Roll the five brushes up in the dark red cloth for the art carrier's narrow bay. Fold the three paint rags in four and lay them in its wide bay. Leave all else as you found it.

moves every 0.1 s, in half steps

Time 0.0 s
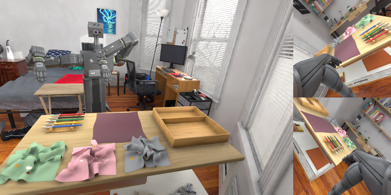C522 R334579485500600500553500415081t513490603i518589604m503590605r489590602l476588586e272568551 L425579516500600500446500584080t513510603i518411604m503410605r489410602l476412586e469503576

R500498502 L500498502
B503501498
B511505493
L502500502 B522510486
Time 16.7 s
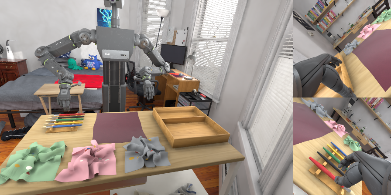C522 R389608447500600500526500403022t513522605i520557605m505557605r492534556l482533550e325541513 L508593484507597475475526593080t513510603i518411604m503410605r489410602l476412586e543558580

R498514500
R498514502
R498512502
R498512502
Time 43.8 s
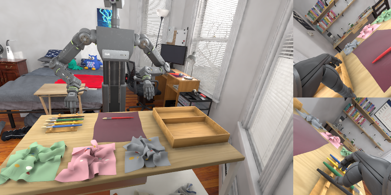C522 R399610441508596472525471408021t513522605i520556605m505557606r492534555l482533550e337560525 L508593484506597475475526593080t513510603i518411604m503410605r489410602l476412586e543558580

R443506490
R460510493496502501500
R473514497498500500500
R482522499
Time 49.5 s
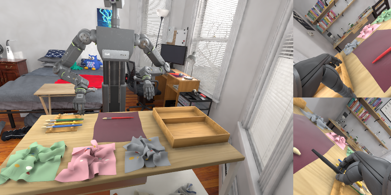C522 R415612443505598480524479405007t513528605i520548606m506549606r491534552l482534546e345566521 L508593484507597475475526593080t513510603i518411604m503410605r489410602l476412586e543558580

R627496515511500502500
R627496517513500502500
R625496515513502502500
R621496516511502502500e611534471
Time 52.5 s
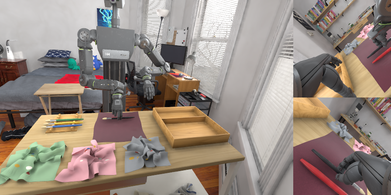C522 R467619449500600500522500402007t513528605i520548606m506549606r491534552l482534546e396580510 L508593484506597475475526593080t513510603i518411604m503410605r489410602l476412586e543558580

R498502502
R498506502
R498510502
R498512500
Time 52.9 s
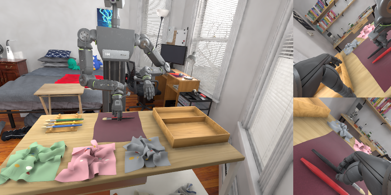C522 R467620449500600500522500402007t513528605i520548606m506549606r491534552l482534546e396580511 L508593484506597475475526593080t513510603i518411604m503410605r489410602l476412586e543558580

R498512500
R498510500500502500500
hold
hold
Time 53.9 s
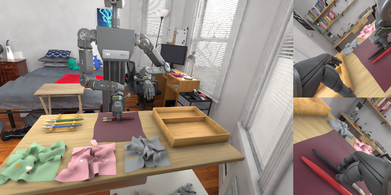C522 R467622449500600500521500402008t513528605i520548606m506549606r491534552l482534546e397580511 L508593484506597475475526593080t513510603i518411604m503410605r489410602l476412586e543558580

Rt500499500i500502500m500502500
Rt500498500i500503500m500503500
Rt500497500i500503500m500503500
Rt500497500i500505500m500505500r500500501l500500501
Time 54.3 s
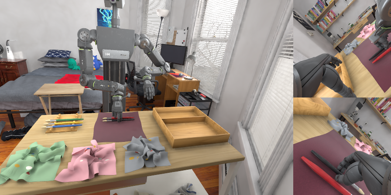C522 R467622449500600500521500402014t513525605i520551606m506552606r491534552l482534546e397580511 L508593484506597475475526593080t513510603i518411604m503410605r489410602l476412586e543558580

Rt500499500i500503500m500503500r500500502
Rl500499502
Rr500500502l501499502
Rl501499502
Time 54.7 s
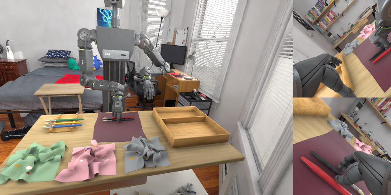C522 R467622449500600500521500402018t513524605i520554606m506555606r491534554l482533548e397580511 L508593484506597475475526593080t513510603i518411604m503410605r489410602l476412586e543558580

Rm499500499r500500501
Rr500500501l500500501
hold
R496494501
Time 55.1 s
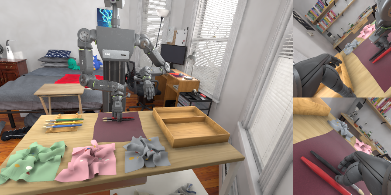C522 R467622449500600500521500402017t513524605i520554606m505555605r491534555l482533550e397580511 L508593484506597475475526593080t513510603i518411604m503410605r489410602l476412586e543558580

R496488501
R494476499
R492466499e494498489
R492460499
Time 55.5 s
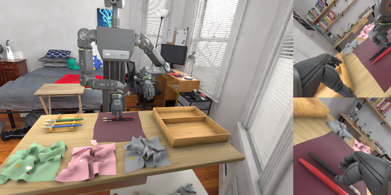C522 R467618449500600500521500402017t513524605i520554606m505555605r491534555l482533550e396580511 L508593484506597475475526593080t513510603i518411604m503410605r489410602l476412586e543558580

R494462499
R494472501
R496484501
hold
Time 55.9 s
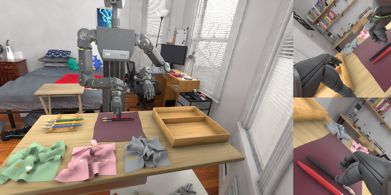C522 R466614449500600500521500402017t513524605i520554606m505555605r491534555l482533550e395579509 L508593484506597475475526593080t513510603i518411604m503410605r489410602l476412586e543558580

hold
hold
R487494498498498500500t500498499i500502499m500502500
R475488497496496499500t500497499i500503499
R456480494491496498500t500497500
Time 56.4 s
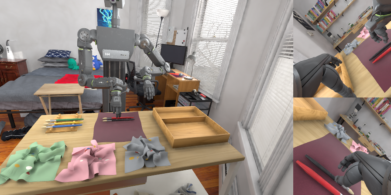C522 R465613448500600499522499403020t513523604i520556605m505556605r491534555l482533550e394579509 L508593484506597475475526593080t513510603i518411604m503410605r489410602l476412586e543558580

R441476491489494496500
R426476487487494496500
R420480484485496497500
R415488483485498497500
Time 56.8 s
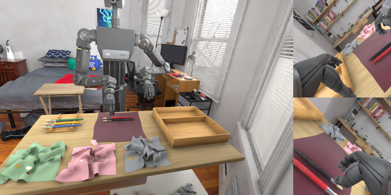C522 R454609446502600492525492404023t513521605i520557605m505557605r491534555l482533550e383579511 L508593484506597475475526593080t513510603i518411604m503410605r489410602l476412586e543558580

R412494484487500496500
R403498483487500498500e407482513
R395500481487500498500
R384502479487500496500
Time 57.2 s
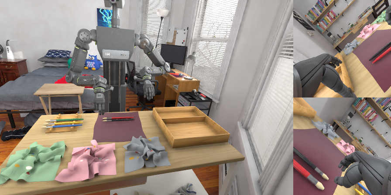C522 R439609443504599485525484404023t513521605i520557605m505557605r491534555l482533550e369577513 L508593484506597475475526593080t513510603i518411604m503410605r489410602l476412586e543558580

R380502478487500496500
R378500478487500496500
R378502478487500498500
R382502479487500498500e408444521
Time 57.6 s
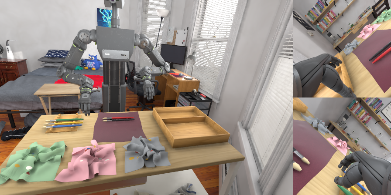C522 R420609438506597478525477406023t513521605i520557605m505557605r491534555l482533550e352570517 L508593484506597475475526593080t513510603i518411604m503410605r489410602l476412586e543558580

R388502480487500498500e418444517
R399502482489500498500
R412502484491500498500
R428504485
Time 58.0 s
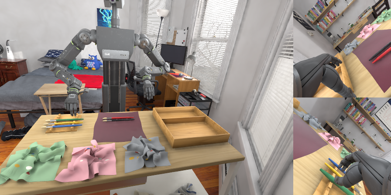C522 R403609435507596472525471408023t513521605i520557605m505557605r491534555l482533550e339561520 L508593484506597475475526593080t513510603i518411604m503410605r489410602l476412586e543558580

R443504488496500499500
R460508491
R473514495
R481520497
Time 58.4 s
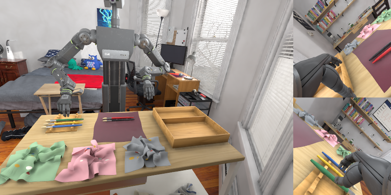C522 R395611433508595471525469408023t513521605i520557605m505557605r491534555l482533550e336558521 L508593484507597475475526593080t513510603i518411604m503410605r489410602l476412586e543558580

R486526499
R487528498
R490528500
R492524499
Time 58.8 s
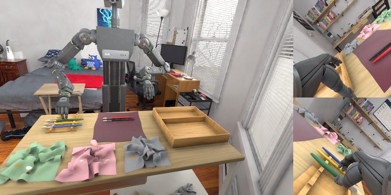C522 R392615432508595470525469408023t513521605i520557605m505557605r491534555l482533550e337559522 L508593484507597475475526593080t513510603i518411604m503410605r489410602l476412586e543558580

R496518501
R498510500
hold
hold
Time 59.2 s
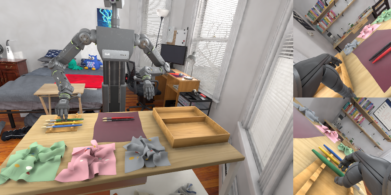C522 R392618432508595470525469408023t513521605i520557605m505557605r491534555l482533550e337560522 L508593484507597475475526593080t513510603i518411604m503410605r489410602l476412586e543558580

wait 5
R502500502
hold
hold
hold
Rt500504500i500499501m500498501
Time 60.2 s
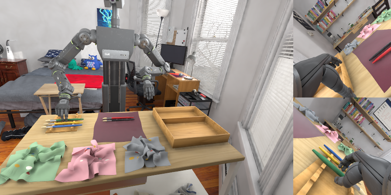C522 R392618432508595470525469408023t513521605i520557605m505557605r491534555l482533550e338560522 L508593484507597475475526593080t513510603i518411604m503410605r489410602l476412586e543558580

Rt500506500i500497501m500496501
Rt500506500i500496500m500495500
Rt500505500i500493500m500494500
Rt500505500i500494500m500494500
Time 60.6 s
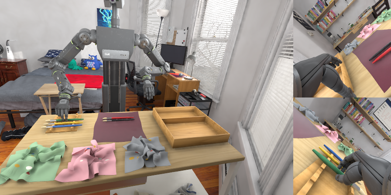C522 R392618432508595470525469408012t513527605i520552606m505551606r491534555l482533550e338560522 L508593484507597475475526593080t513510603i518411604m503410605r489410602l476412586e543558580

Rt500501500i500494500m500499500
Rt500503499i499498499m500498499
Rt500506498i499497499m500496498r500500499l500500499
Ri499498499r500500497l500500498
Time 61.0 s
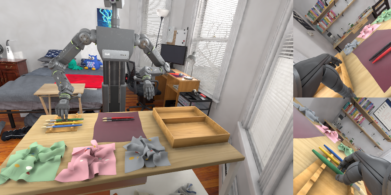C522 R392618432508595470525469408010t513527605i520551606m505550606r491534555l482533549e338560522 L508593484507597475475526593080t513510603i518411604m503410605r489410602l476412586e543558580

hold
Rl501500498
Rr500501498l501501498
hold
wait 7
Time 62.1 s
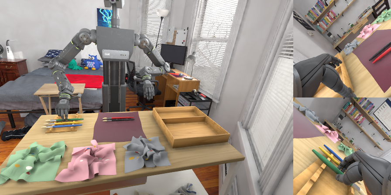C522 R392618432508595470525469408010t513528605i520551606m505550606r492535551l482534546e338560522 L508593484507597475475526593080t513510603i518411604m503410605r489410602l476412586e543558580

R500492502
R500486502
R500478502
R500472502
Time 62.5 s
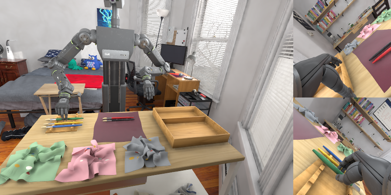C522 R392616432508595470525469408010t513528605i520551606m505550606r492535551l482534546e337559522 L508593484507597475475526593080t513510603i518411604m503410605r489410602l476412586e543558580

R502468502502500502500
R505470503
R509478502
R513486504502500500500
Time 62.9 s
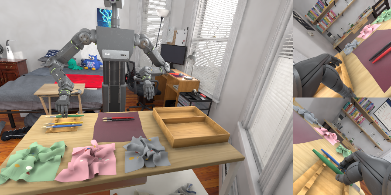C522 R393611432507596471525471408010t513528605i520551606m505550606r492535551l482534546e335557520 L508593484507597475475526593080t513510603i518411604m503410605r489410602l476412586e543558580

R527492503504500501500
R544496506506500501500
R564496506507502503500
R581496509509502502500e546538475
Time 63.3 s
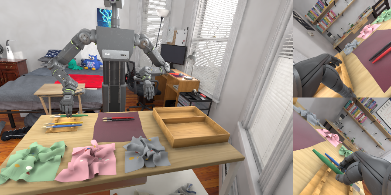C522 R400611433506597475525474407010t513528605i520551606m505550606r492535551l482534546e338560519 L508593484507597475475526593080t513510603i518411604m503410605r489410602l476412586e543558580

R596496511509502502500
R608498512511500502500
R618498513511500502500
R625496513511500502500
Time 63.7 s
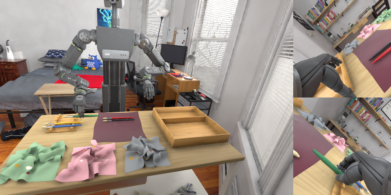C522 R418611435505598480524480405010t513528605i520551606m505550606r492535551l482534546e349568514 L508593484507597475475526593080t513510603i518411604m503410605r489410602l476412586e543558580

R628496513511502502500
R629496515513502502500
R627496515513502502500e612534467
R623496514513502502500e608524468
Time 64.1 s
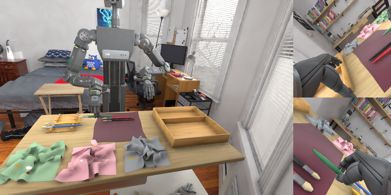C522 R439611437503599487523487404010t513528605i520551606m505550606r492535551l482534546e368576510 L508593484507597475475526593080t513510603i518411604m503410605r489410602l476412586e543558580

R614496513511502502500
R604496513509500502500
R588498514509500502500
R574498513508500501500
